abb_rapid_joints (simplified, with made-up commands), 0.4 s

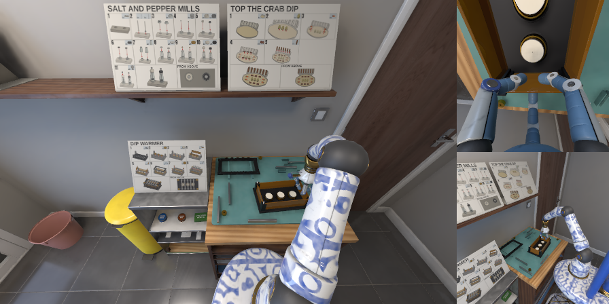R joints 29 42 2 89 -8 52 6, 502 -257 72, -8 -5 -100, 87 -48 -4, 26, tips 0 -20 146, 17 9 146, -20 12 147. Torso joints 582. Base. Camera 25 150 755, 76 -1 -65, -2 -100 0
MoveAbsJ [29.1,42.3,1.9,88.6,-7.7,51.9,6.2], v10, fine, tool0;
g_MoveTo 26.1;
Set_thumb [0.0,-20.1,146.3];
Set_index [17.0,9.5,146.2];
Set_middle [-20.3,12.1,146.5];
Set_torso [582.1];
Set_base [0.0,0.0,0.0];

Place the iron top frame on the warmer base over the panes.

MoveAbsJ [29.1,41.5,1.9,88.5,-7.6,52.8,6.0], v20, fine, tool0;
g_MoveTo 25.8;
Set_thumb [0.0,-20.7,146.3];
Set_index [18.4,9.9,145.7];
Set_middle [-19.0,10.5,147.1];
Set_base [0.1,0.0,0.0];
